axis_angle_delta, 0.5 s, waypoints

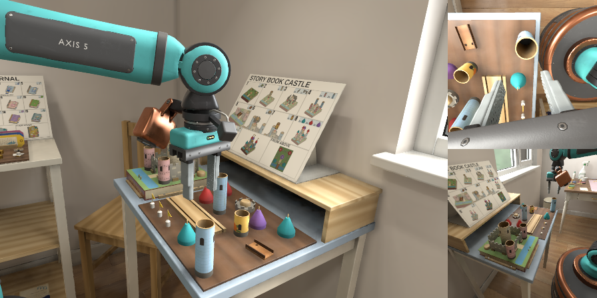R 451 -29 174, 0 1 -100, -87 -49 -1, 50. Camera 334 -547 415, 28 91 -29, 96 -28 4

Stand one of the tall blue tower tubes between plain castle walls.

position: 0.3 -3.4 -3.2; rotation: -0.27 0.01 -0.96 2.6
